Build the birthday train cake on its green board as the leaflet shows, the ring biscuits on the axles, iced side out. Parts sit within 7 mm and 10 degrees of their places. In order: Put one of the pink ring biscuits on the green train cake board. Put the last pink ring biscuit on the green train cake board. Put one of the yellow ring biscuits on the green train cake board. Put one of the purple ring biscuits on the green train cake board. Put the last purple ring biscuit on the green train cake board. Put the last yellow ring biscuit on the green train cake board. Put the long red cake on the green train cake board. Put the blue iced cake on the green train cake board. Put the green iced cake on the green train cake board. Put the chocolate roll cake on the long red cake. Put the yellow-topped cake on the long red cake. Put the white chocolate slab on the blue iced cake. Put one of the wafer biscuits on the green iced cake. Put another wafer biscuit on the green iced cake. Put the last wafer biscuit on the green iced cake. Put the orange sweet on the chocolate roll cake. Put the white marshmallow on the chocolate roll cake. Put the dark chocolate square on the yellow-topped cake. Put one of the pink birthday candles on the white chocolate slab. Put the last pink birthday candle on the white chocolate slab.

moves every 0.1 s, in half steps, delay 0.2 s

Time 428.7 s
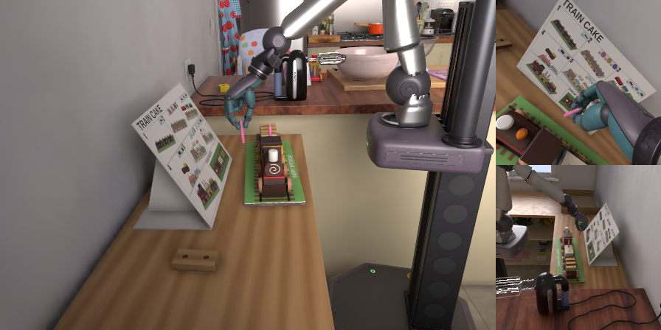C524 R495578504504600496401503487003t515538624i524557625m507553625r491540563l479539557e590473519

R568510615505522503500
R575522598505520503500
R571530573504518501500
R561532549503514500500
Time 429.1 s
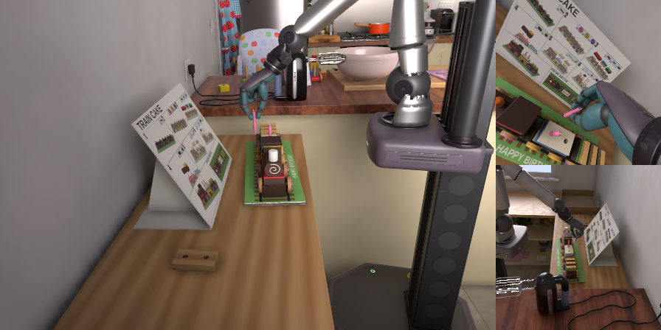C524 R505578524500600499400500499003t515538624i524557625m507553625r491540563l479539557e600471520

R543526526501510498500
hold
hold
hold
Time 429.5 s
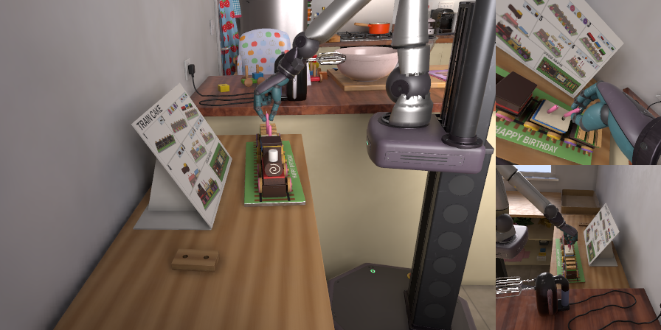C524 R515583532500600500400500507003t515538624i524557625m507553625r491540563l479539557e605471519

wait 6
R503500500
hold
hold
R500500500
hold
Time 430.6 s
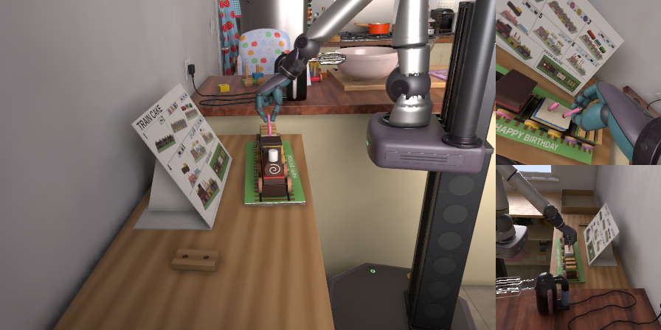C524 R515583532501600500400501508003t515538624i524557625m507553625r491540563l479539557e605471519

hold
hold
R503500500502500504500
R504504501504498508500
R506508502506498509500
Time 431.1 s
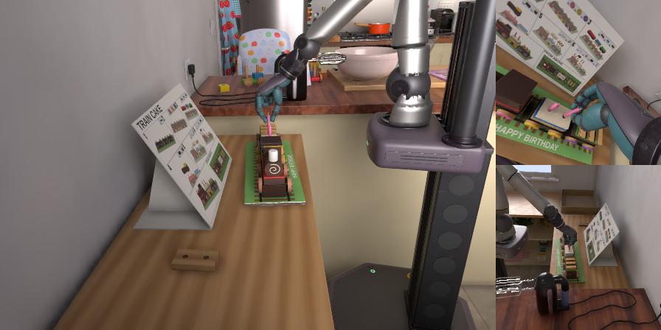C524 R515584532500600500400500508003t515538624i524557625m507553625r491540563l479539557e605471519

R506512502
R503514502
R502514501
R502514501
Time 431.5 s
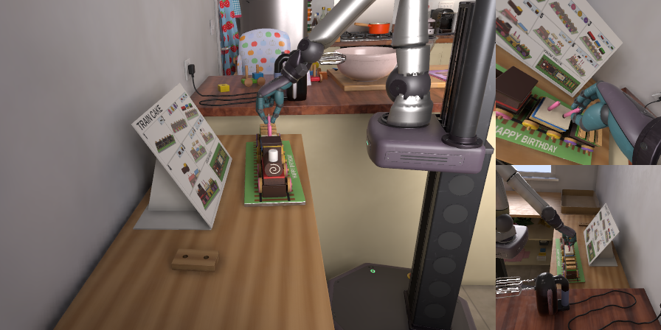C524 R515585532496600503400496507003t515538624i524557625m507553625r491540563l479539557e605471520

R503514500
R503514500
R502514501
hold
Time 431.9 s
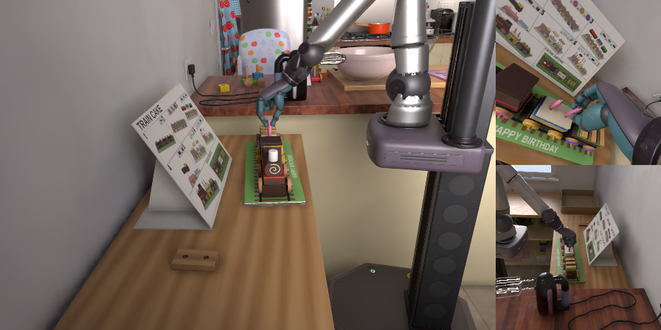C524 R515587532496600503400496507003t515538624i524557625m507553625r491540563l479539557e604471522

R502506501
hold
hold
hold
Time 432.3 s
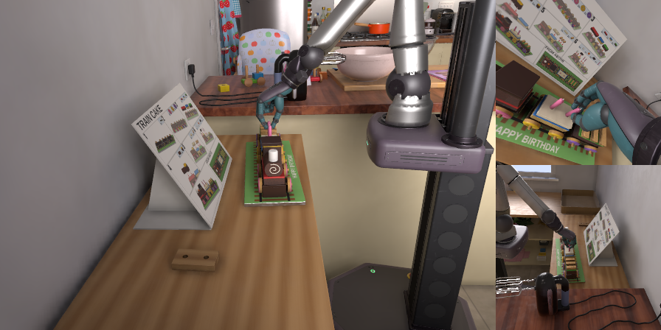C524 R515589532496600503400496507003t515538624i524557625m507553625r491540563l479539557e602472525

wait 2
Rt500501500
Ri500499500
Rt500498500i500502500m500502500
R502496501t500496500i500504500m500504500
R502474501t500493500i500507500m500510500
R503450500t500482500i500518500m500520500r500500502l500500501
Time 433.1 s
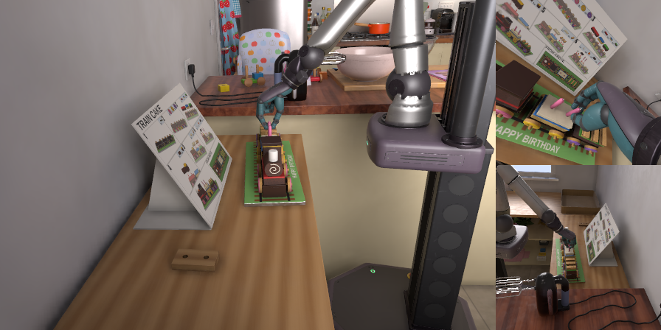C524 R516589532496600503400496507005t515536624i524558625m507554625r491540563l479539557e602472525

R506438495505502503500t500472500i500527500m500525500l500500502
R513444489508504506500t500465500i500535500m500535500
R514458488510506507500t500471499m500531500r500500502l500500502
R512470487510506507500t500482499
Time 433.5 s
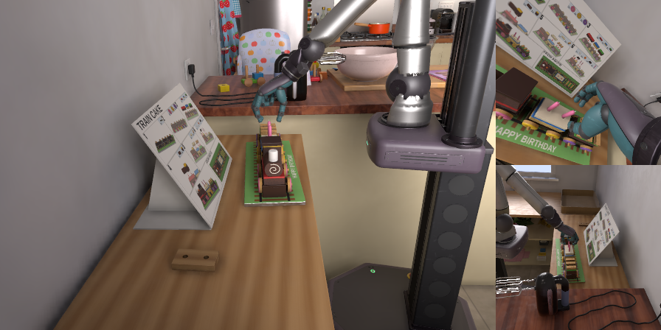C524 R516582532495600504400495507051t515514625i524582626m507578625r491540565l479539558e607471518

R509482487i500506499
R504488488506504502500
R502494487504502501500
R498496489506502499500
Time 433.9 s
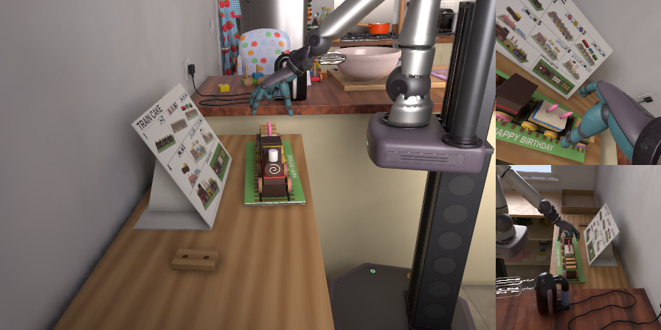C524 R517577530492599509401492509096t515490624i524602625m507604625r491540566l479539560e614471510

R495496487504502498500
R492494487503502495500
R489494485502502494500
R486492485503502492500
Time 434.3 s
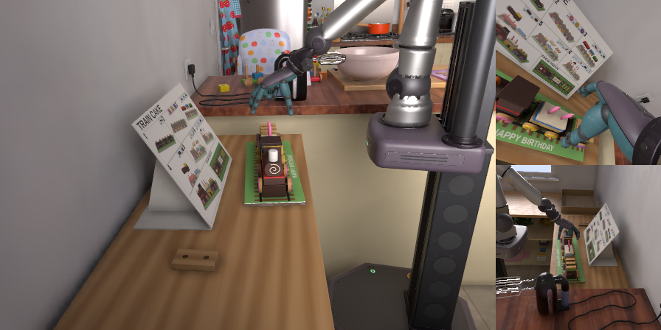C524 R517576527493599512401492511096t515490624i524604625m507604625r491540566l479539560e615471508

R487492483504502491500
R487490483504504491500
R487488483506504492500
R488486486506504492500
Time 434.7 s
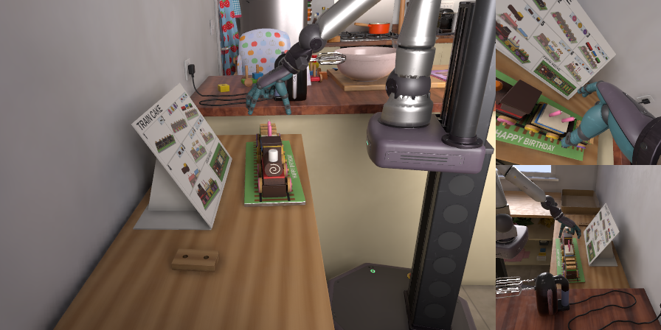C524 R515575525498599515401496511096t515490624i524604625m507604625r491540566l479539560e613471508

R491486489505502494500
R499486492502502494500
R511486498499500494500e512502467
R516480504495498497500e523504438
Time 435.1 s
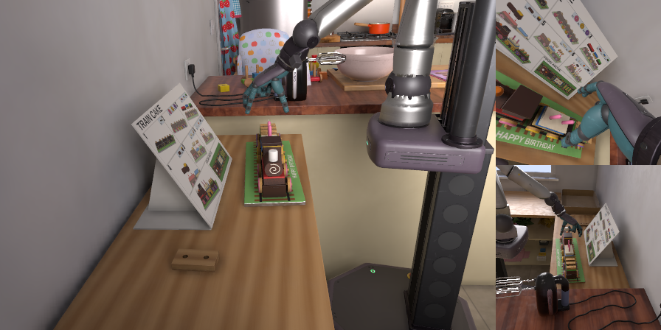C524 R513574523503598517401500513096t515490624i524604625m507604625r491540566l479539560e611471512

R523470516492496501500
R529462525488494503500
R539462535485492507500
R547466541481490509500
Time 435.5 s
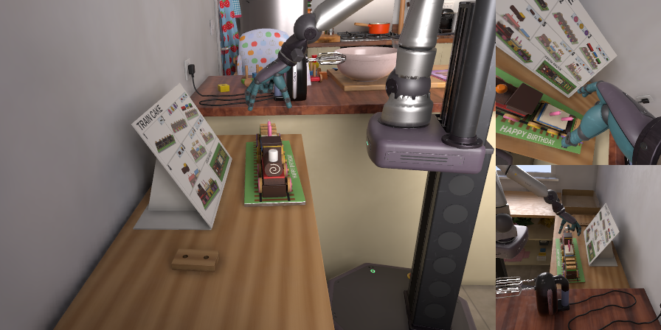C524 R516570523505599515401503513096t515490624i524604625m507604625r491540566l479539560e614471504

R548472542483492510500
R544476539486494512500
R532484528
hold
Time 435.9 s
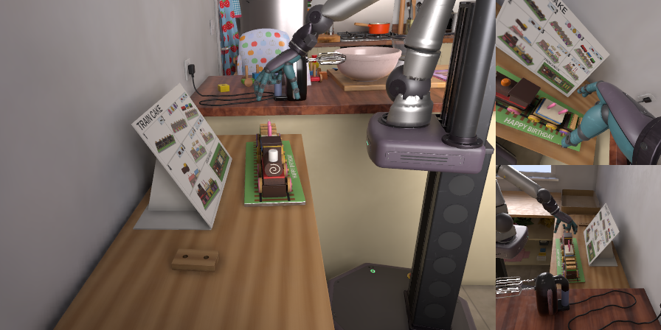C524 R523565529499600506400499508096t515490624i524604625m507604625r491540566l479539560e623472499

hold
R502500504
hold
hold
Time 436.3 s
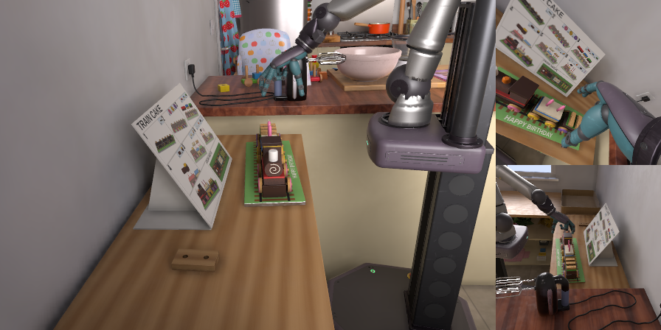C524 R525563531496600503400496507096t515490624i524604625m507604625r491540566l479539560e627473498

hold
hold
hold
hold
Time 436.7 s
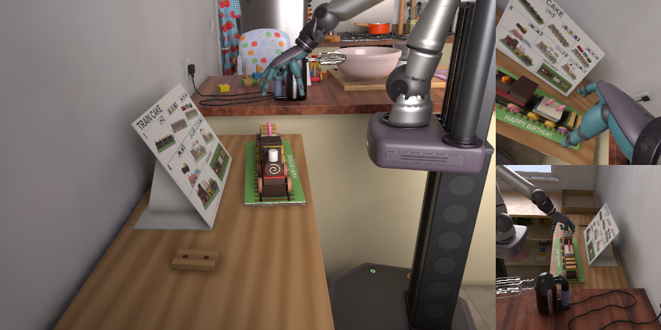C524 R526563531496600504400496507096t515490624i524604625m507604625r491540566l479539560e626473498

hold
hold
hold
hold
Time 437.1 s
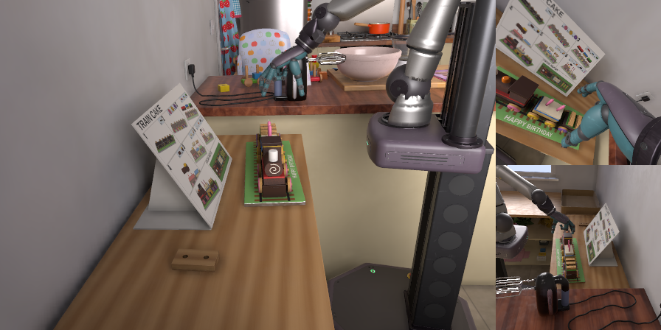C524 R526563531496600504400496507096t515490624i524604625m507604625r491540566l479539560e626473498

done
